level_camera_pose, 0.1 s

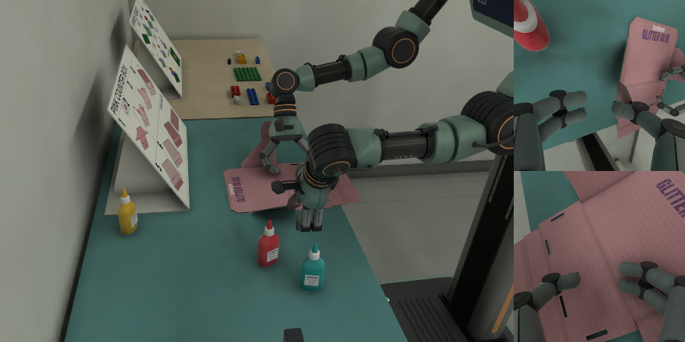R 102 657 1033, 8 81 -58, -96 22 18, 44, tips 0 -31 129, 12 30 131, -12 30 131. L 111 597 797, -11 88 46, -13 -47 87, 28, tips 0 23 129, 12 -22 131, -12 -22 131. Base. Camera 1525, 2 53 85, 100 -3 0
R526664508508581442404522518044t500500500i500500500m500500500 L528649449489588546487453587028t500500500i500500500m500500500 B500500500

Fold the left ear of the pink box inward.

R527667509510581442405525518052m500517506 L527651454485585550489448585028t500500499m500500499
